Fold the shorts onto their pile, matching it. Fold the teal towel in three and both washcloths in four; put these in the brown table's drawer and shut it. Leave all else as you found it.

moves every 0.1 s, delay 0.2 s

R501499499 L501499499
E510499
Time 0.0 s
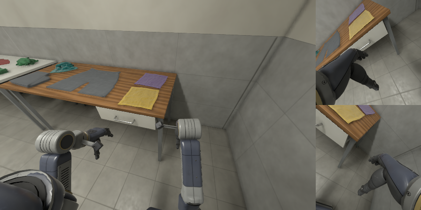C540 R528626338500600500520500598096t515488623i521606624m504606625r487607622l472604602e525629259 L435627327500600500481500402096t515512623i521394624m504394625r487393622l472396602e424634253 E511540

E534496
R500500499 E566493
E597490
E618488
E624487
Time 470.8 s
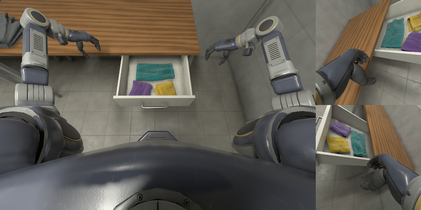C569 R581629369500600500414500550061t515509624i521585625m504585625r487585622l472587609e612589283 L406626383500600500429500429062t515492624i521414625m504414626r488414622l473412610e395590292 E500569

B449484500
B455486500
B464488500
B474491500
B486496500
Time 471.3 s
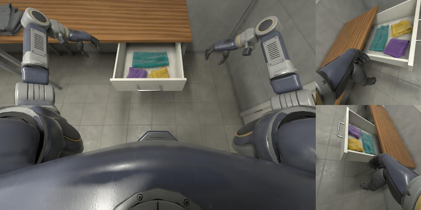C569 R581629370500600500414500550061t515509624i521585625m504585625r487585622l472587609e612589285 L406626384500600500429500429062t515492624i521414625m504414626r488414622l473412610e395590294 E500569

hold
hold
hold
hold
hold
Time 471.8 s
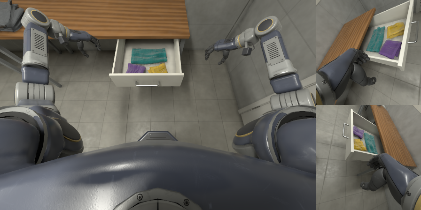C569 R581629370500600500414500550061t515509624i521585625m504585625r487585622l472587609e612589285 L406626384500600500429500429062t515492624i521414625m504414626r488414622l473412610e396590293 E500569

hold
hold
hold
hold
hold
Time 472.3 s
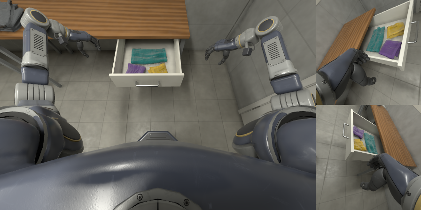C569 R581629370500600500414500550061t515509624i521585625m504585625r487585622l472587609e612589284 L406626383500600500429500429062t515492624i521414625m504414626r488414622l473412610e396590293 E500569

Le504502503
Le510508505
Le515512508
Le517512509
Le517510509
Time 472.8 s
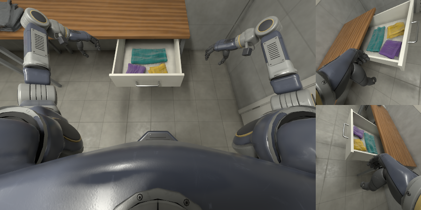C569 R581629370500600500414500550061t515509624i521585625m504585625r487585622l472587609e612589284 L406626383500600500429501429062t515492624i521414625m504414626r488414622l473412610e397592294 E500569

Le518509510
Le518508510
Le518506510
Le518504511
Le518503511
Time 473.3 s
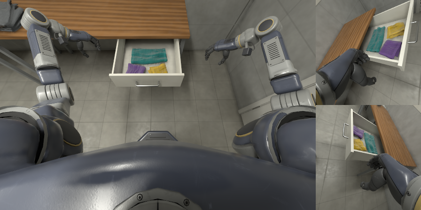C569 R581629370500600500414500550061t515509624i521585625m504585625r487585622l472587609e612589284 L406626383501600500429501429062t515492624i521414625m504414626r488414622l473412610e407598298 E500569

Le518502511
Le518500511
Le518499511
Le518498511
Le517496512
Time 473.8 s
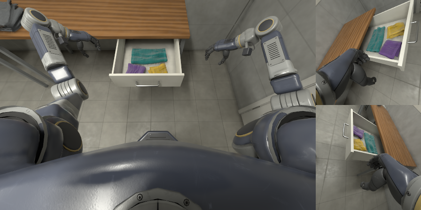C569 R581629370500600500414500550061t515509624i521585625m504585625r487585622l472587609e612589284 L406626383501600500429501429062t515492624i521414625m504414626r488414622l473412610e417601303 E500569

L501499498t500494501i500505500m500505500r500505500l500502500e517498509
L506500491501498500500t500487500i500512500m500512500r500512500l500509499e516509500
L512500484502495499500t500488500i500512500m500512500r500512500
L519501477503493498500t500490500i500512500m500512500r500512500
L524503472503491497500t500497500i500502500m500501500r500506500l499506499
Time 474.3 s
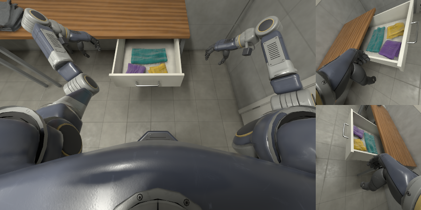C569 R581629370500600500414500550061t515509624i521585625m504585625r487585622l472587609e612589284 L407626382501600501430501429053t515487625i521419626m504419626r488418622l473416611e427602307 E500569

L526505471503491497500t501486497i500507498m500504498r500504500l499506500
L526505472504491497500t500500499i500501500m500501500
L527505474504491497500t501491498i500507499m500505499
L527506476503491497500t499504502i500499501m500501501
L527507478503491497500t500493499i500503499m500501499
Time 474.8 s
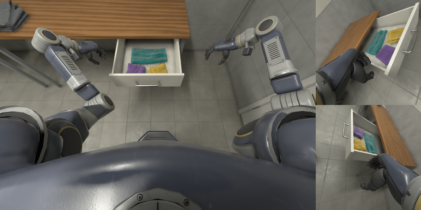C569 R581629370500600500414500550061t515509624i521585625m504585625r487585622l472587609e612589284 L420628368505600508443509418026t516471623i521431624m504429625r488430622l472427609e439619293 E500569

L528508479504491497500t499505501i500498500m500499500
L529509480505491498500i500499500
L529509481506491498500
L530510482507492497500t500502501i500499501
L532511482507492497500
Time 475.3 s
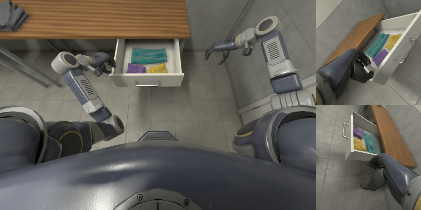C569 R581629370500600500414500550061t515509624i521585625m504585625r487585622l472587609e612589284 L436633356507598517459518411027t515474624i521432625m504431625r488430622l472428609e449630270 E500569

L533513482507492498500
L532514483507492498500
L532515485507492498500
L532516486508491498500
L531517489508491498500
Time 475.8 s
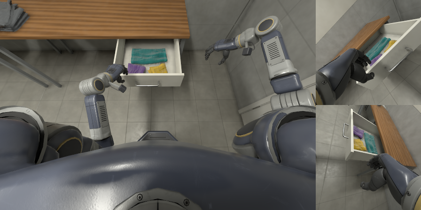C569 R581629370500600500414500550061t515509624i521585625m504585625r487585622l472587609e612589284 L454639348507595531475532409030t515476625i521431626m504430625r488430622l472428609e447631239 E500569

L530518491508492497500
L527519494508492498500
L525521498507493498500
L524523503507494499500
L522525506507495499500
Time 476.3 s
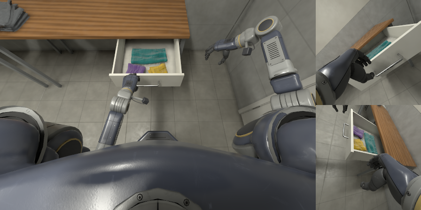C569 R581629370500600500414500550061t515509624i521585625m504585625r487585622l472587609e612589285 L471649343504589545491545411030t515476625i521431626m504430625r488430622l472428609e443626222 E500569

L519524509506497499500
L515522510505497500500e504505515
L510517509504497500500
L506511507503498499500
L502505503
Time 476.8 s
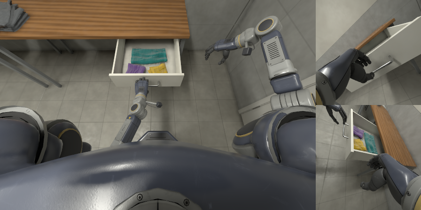C569 R581629370500600500414500550061t515509624i521585625m504585625r487585622l472587609e612589285 L482662347500583555498555417030t515476625i521431626m504430625r488430622l472428609e449628225 E500569

L501501500501500500500
hold
hold
hold
hold
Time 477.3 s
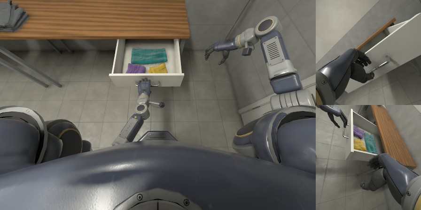C569 R581629370500600500414500550061t515509624i521585625m504585625r487585622l472587609e612589285 L485666349500582558500558418030t515476625i521431626m504430625r488430622l472428609e449629228 E500569

L497500499
hold
hold
L499500500
L499502501
L499504503
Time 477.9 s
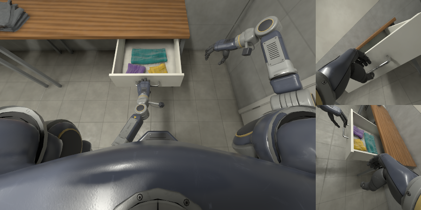C569 R581629370500600500414500550061t515509624i521585625m504585625r487585622l472587609e612589285 L484666349500582558500558418030t515476625i521431626m504430625r488430622l472428609e449629228 E500569

L500507504
L500508505
L499509506
L499509506
L499509506
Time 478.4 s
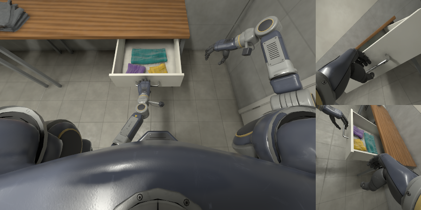C569 R581629370500600500414500550061t515509624i521585625m504585625r487585622l472587609e612589285 L484669351500582558500558418030t515476625i521431626m504430625r488430622l472428609e448630231 E500569

L499509506
L499507505
L500504502
L500501500
hold
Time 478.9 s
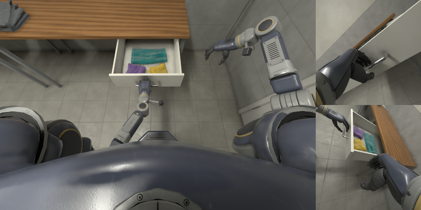C569 R581629370500600500414500550061t515509624i521585625m504585625r487585622l472587609e612589284 L484674355500582558500558418030t515476625i521431626m504430625r488430622l472428609e447631236 E500569

hold
Lt500494500i500506500m500504501r500505500l500506500
hold
Lt500494500i500506500m500504501r500505500
Lt500495500i500506500m500506500r500505500l500505500
Lt500495500i500506500m500506500r500505500l500505500
Lt500495500i500506500m500506500r500505500l500505500
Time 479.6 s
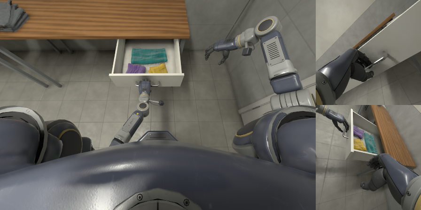C569 R581629370500600500414500550061t515509624i521585625m504585625r487585622l472587609e612589284 L484674355500582558500558418020t515470625i521436626m504434626r488435622l472433609e447631236 E500569

Lt500495500i500507500m500506500r500505500l500505500
Lt500495500i500507500m500506500r500505500l500505500
Lt500495499i500507499m500506499r500505500l500505500
L499500499t500494500i500502499m500506500r500506500l500505500
Lt501493498i499508498m500502499r500502499l500509500
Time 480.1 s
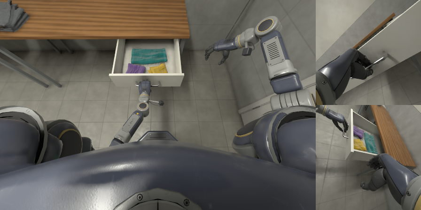C569 R581629370500600500414500550061t515509624i521585625m504585625r487585622l472587609e612589284 L484674355500582558500558418005t515463625i521444627m504443626r488442622l472440609e447631236 E500569

Lt502482493i498513495m500504498r500504498l501505500
Lt504471485i498520491m501506495r500506497l502503499
Lt504467483i498521490r500505498l502504499
Li499520491m501506497
Ll501504499
